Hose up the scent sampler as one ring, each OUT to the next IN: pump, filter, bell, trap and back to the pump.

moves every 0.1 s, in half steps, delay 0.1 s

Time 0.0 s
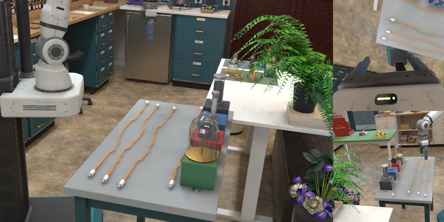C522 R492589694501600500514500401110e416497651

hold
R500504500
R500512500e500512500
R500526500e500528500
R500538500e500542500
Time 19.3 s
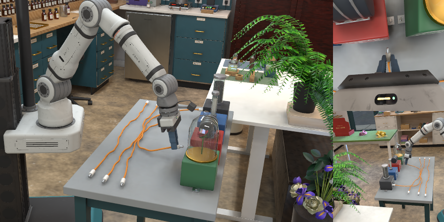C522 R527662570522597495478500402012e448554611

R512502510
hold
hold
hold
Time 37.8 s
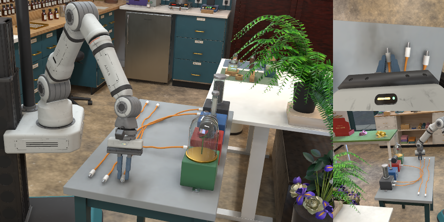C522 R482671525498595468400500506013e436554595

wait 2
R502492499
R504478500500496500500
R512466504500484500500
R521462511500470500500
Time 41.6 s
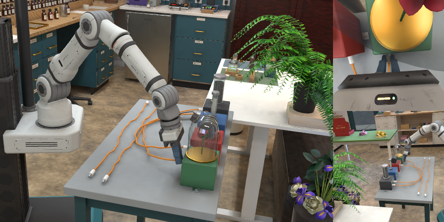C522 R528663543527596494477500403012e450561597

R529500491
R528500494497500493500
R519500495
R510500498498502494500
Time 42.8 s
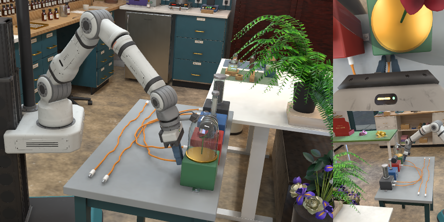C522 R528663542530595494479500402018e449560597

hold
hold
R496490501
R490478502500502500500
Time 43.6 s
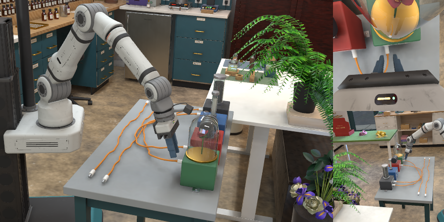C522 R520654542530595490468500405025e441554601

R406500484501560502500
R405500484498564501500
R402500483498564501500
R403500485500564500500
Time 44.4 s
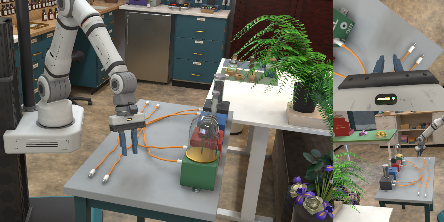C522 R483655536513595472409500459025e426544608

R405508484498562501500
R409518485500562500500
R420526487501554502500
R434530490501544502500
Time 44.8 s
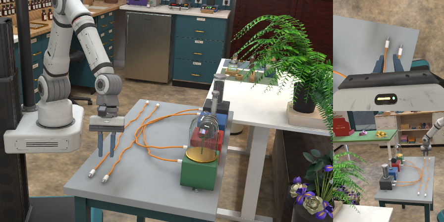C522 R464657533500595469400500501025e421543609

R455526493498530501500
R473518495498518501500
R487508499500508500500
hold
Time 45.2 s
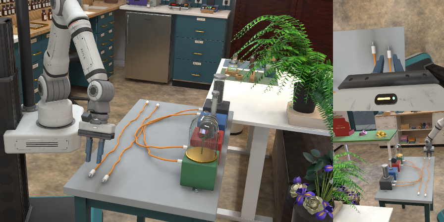C522 R456662532494595469402500520025e420543606

hold
hold
R502508499
R499520498
R499536496
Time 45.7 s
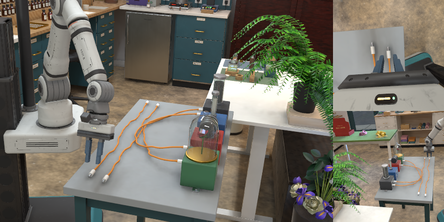C522 R456662532494595469402500520025e420543606

R499544496498502501500
R499540496
R499528498
hold
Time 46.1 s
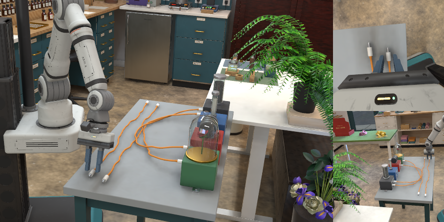C522 R455670531493595469402500521025e424546601

R500504500
hold
R500502500501500502475
hold
hold
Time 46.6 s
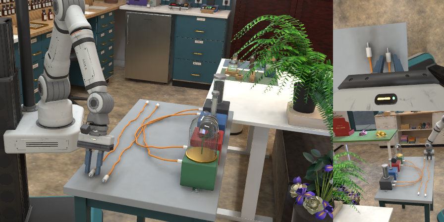C522 R455671531493595468402500521025e424547600

hold
hold
hold
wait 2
R498492501
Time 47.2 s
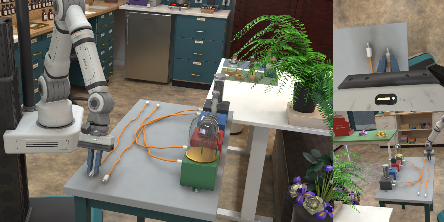C522 R456671531493595469402500521012e424547600

R502480499500498500500
R520462497500488500500
R542456493500474500500
R569458489502458499500
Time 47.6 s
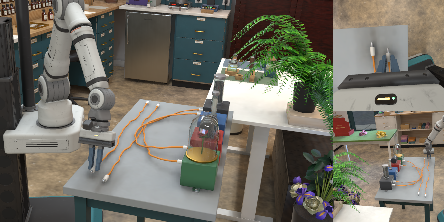C522 R458666530494595468401499516012e423546602

R589466486502446499500
R601472486499438498500
R605474484499436498500
R603472485499436498500
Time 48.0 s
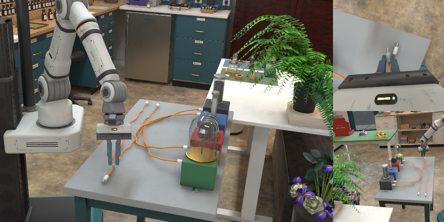C522 R476660528506595469403499478012e426546603

R601474486502436499500
R595482490500436500500
R585492494499436498500
R573506501499436498500
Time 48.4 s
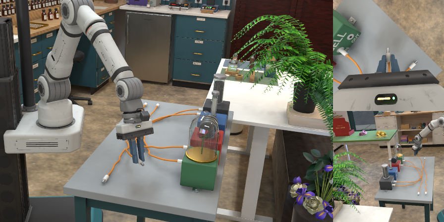C522 R496655525519595475422499438012e432550600

R562514507501436497500
R555522510500436500500
R549526512500438500500
R550528513500448500500
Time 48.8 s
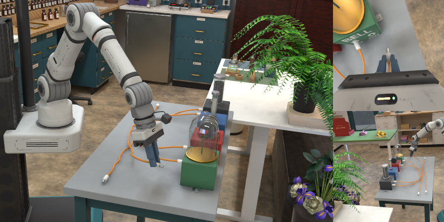C522 R510659527529595487461499408012e439556593

R551524515501462497500
R543516514499478498500
R529510510
R515506505500498500500
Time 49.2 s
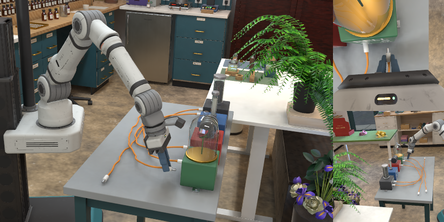C522 R519663530531595493478500402012e444561591

R505502502
hold
hold
hold
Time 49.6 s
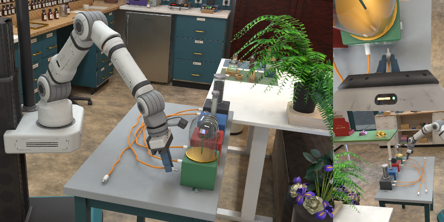C522 R519663530531595493479500402012e445561591

hold
R503498497501500502500
R509498495501498502500
R515498494
R519498495
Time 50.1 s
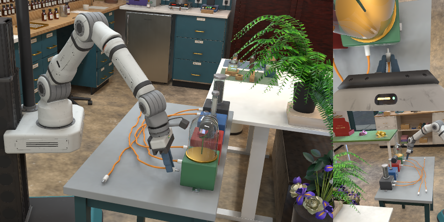C522 R520663529530595494479500402012e445562591

R520500497
R520502497
R519500495
R523500494
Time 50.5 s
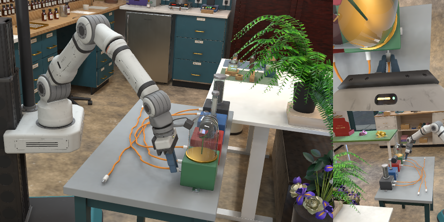C522 R523663529530595494479500402012e447564590

R523500494499496498500
R525502493499494496500
R528502494497502497500
R530502495496510495500
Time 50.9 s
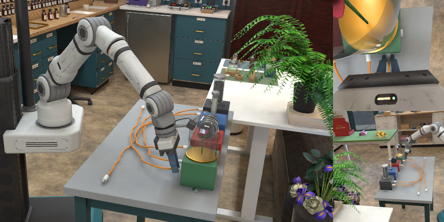C522 R524663528528596496482501402012e449566589

R532502494498504494500
R531502491498494494500
R527502492498496494500
hold
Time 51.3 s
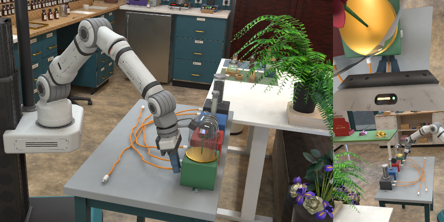C522 R526663528527596495481500402012e450567589

R519502495497502493500
R510502498
R502500499
R496500501
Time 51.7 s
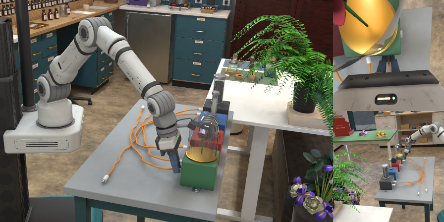C522 R526663528529596494480500402012e449566589

R494500500
hold
hold
R494500500501502502514
hold
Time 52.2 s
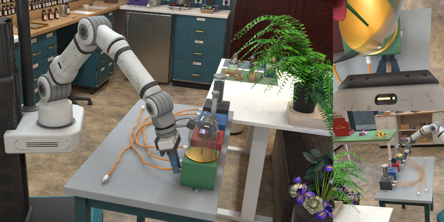C522 R526663528531595493480500402012e448565590

hold
R496498501500500500500
hold
hold
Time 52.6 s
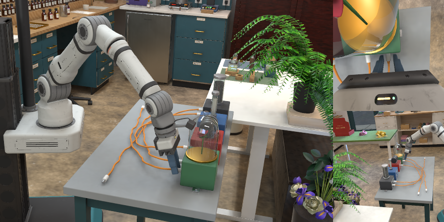C522 R525663528530595493479500402026e448565590

R497494499
R494484500
R485468510500496500500
R476454528500492500500
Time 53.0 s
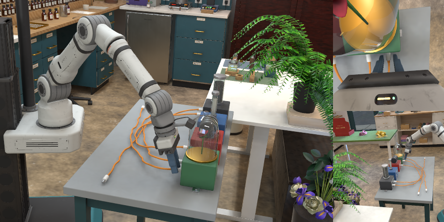C522 R524662528530595493479500402026e447564590

R471456560500482500500
R471476600501470502500
R471494628501462504500
R471500639501458504500
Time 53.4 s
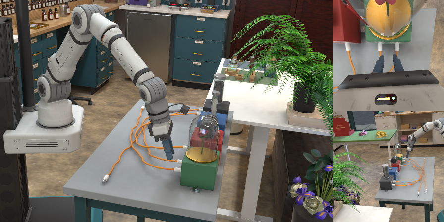C522 R519654540531595497491500400026e441555598

R469500640501456502500
R469500640501456502500
R469500640501456502500
R471500639501456502500
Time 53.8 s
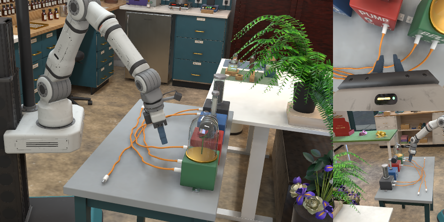C522 R513655568528596505521499402026e435547611

R471500639501456502500
R471500639500456504500
R469500640500456504500
R469500640501456502500
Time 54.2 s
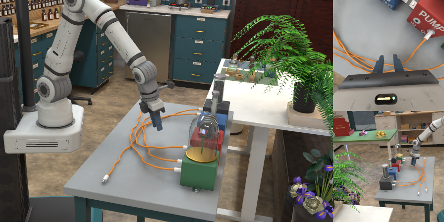C522 R507655596524596513549499413026e428541623

R470500637501456502500
R470500637501456502500
R471500639499456503500
R471498639499456503500
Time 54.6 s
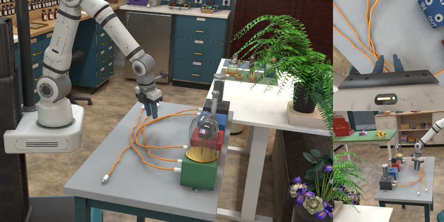C522 R501655624518597518573500432026e422538632

R472498638501456502500
R472500638501458502500
R472504636501458502500
R470510633498458501500
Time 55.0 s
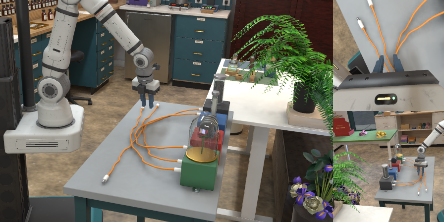C522 R495655652510597521590500457026e419537640

R474518620500462500500
R480530601500468500500
R487532573501478502500
R490526548501486502500
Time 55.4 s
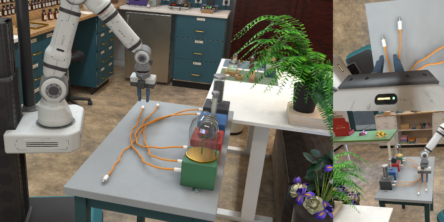C522 R490659676504598522598500482026e422538646

R495514527502492499500
hold
R501502502
hold
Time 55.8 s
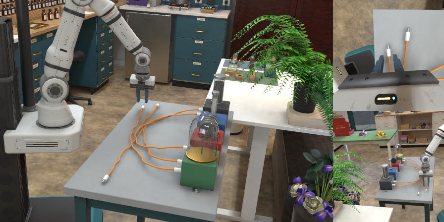C522 R488662683502597522599500489026e425539649

hold
R501508502
R501518504
R503534507
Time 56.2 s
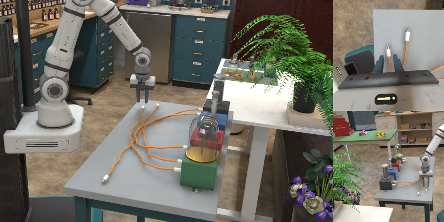C522 R488663683503597522599500489026e425539649

R503544507
R500540506
R500528504
hold
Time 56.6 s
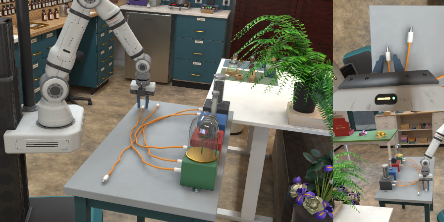C522 R489671685502597522599500489026e432542652

R500504500
hold
R500502500500500500474
hold
hold
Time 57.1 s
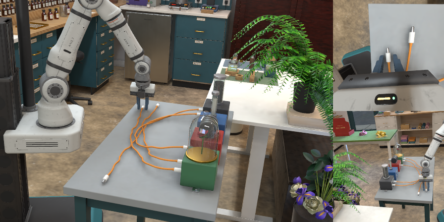C522 R489672685503597522599499489021e433542652

hold
hold
hold
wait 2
R500490500
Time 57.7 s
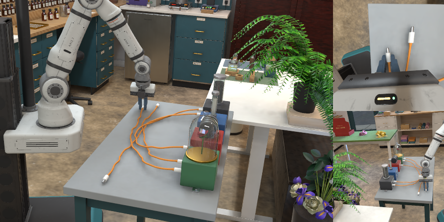C522 R489672685503597522599499489012e433542652

R501476497501504502500
R514462486500518500500
R526458471500534500500
R542464457498550501500
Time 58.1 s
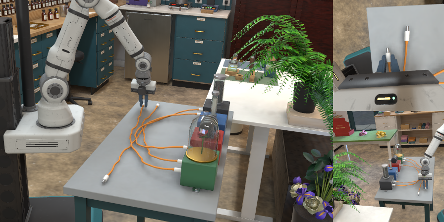C522 R491667683504597522598500481012e430541651

R549472448498562501500
R555478441500568500500
R554478439500568500500
R555478441498568501500
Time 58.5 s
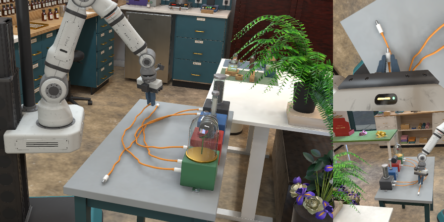C522 R500661672513597519581501442012e427540647

R555480441497570499500
R557482436497570499500
R562484430500570500500
R573488420500570500500
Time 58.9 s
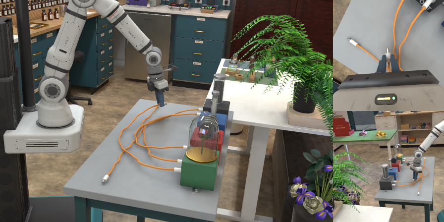C522 R512657659520597510545500411012e429540644

R582492410497570499500
R588498399497568499500
R589506396500564500500
R581522408500548500500
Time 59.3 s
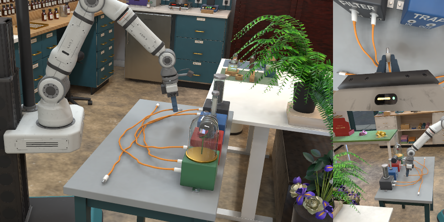C522 R529656640522597500498500400012e438544641

R563538429497530499500
R542540457497514499500
R523530476
R510514492
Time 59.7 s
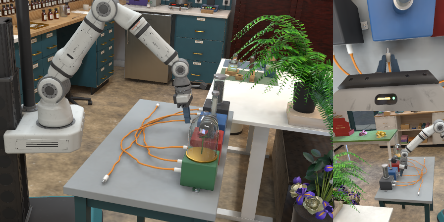C522 R540662627522597495478500402012e451551636

hold
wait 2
R500500500
R502500499
R506498500501500502500
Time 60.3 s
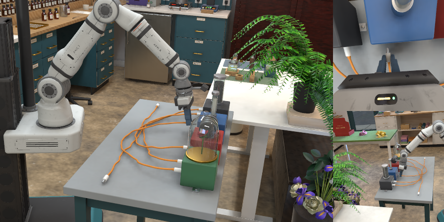C522 R541664627522597495479500402012e453552636

R513498500
R518498497
R520500497
R519500495
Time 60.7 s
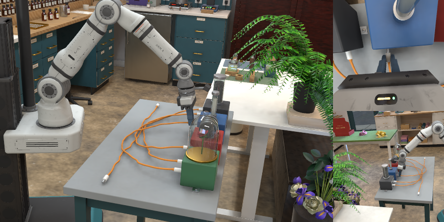C522 R544663626521598495479500402012e455554635

R519498495
R522500496
R524500495501498497500
R524500495500494496500
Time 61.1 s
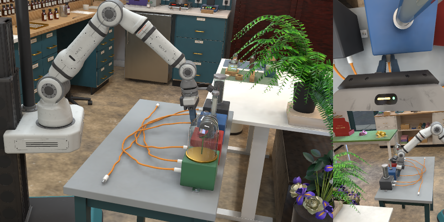C522 R546663626519598495479500402012e457555635

R528500494500498496500
R531500497498508494500
R533502496
R534502494499498492500
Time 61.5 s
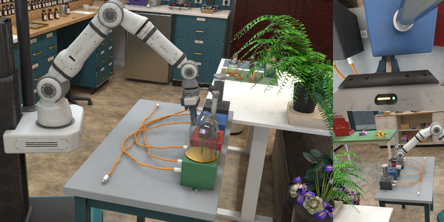C522 R546663626518598495477499403012e458556635

R533502492499492492500
R530500493499496492500
R524500495499502492500
R515500499
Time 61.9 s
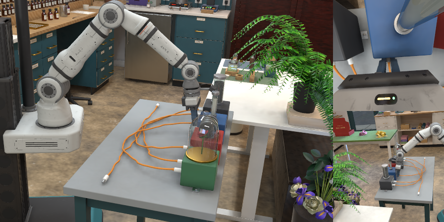C522 R547663626518598496480500402012e459557634

R506500500
R498500501
R494500502
hold
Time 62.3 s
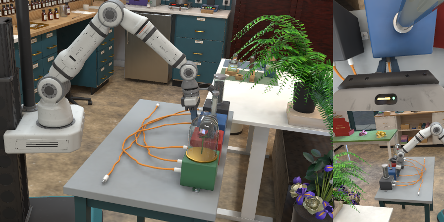C522 R547663626521598496479500402012e458555635

hold
R494500502500500500514
hold
hold
R496498501
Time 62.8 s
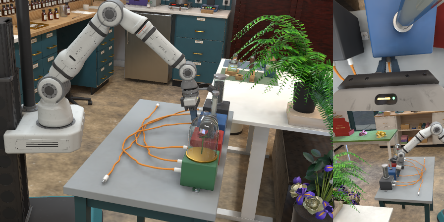C522 R547664626522597495479500402017e457555635

R498498501
R496490501
R491478503
R479460512500494500500
